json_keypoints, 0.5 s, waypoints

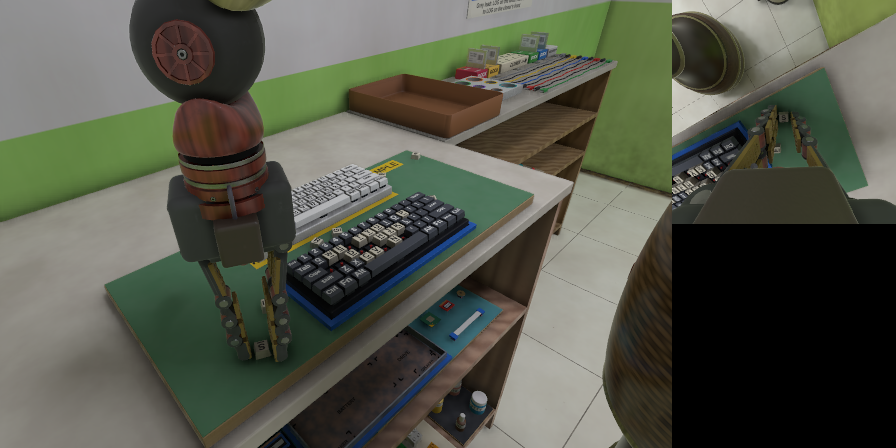R 335 518 45, 0 0 -100, 26 96 0, 22. Camera 45 595 364, 72 -43 -54, -53 -85 -3
{"arm": {"points": [334.6, 518.1, 165.1, 329.0, 497.8, 45.1, 340.1, 538.3, 45.1]}}

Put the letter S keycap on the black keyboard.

{"arm": {"points": [334.7, 517.6, 167.3, 330.2, 501.5, 47.3, 339.0, 533.3, 47.2]}}
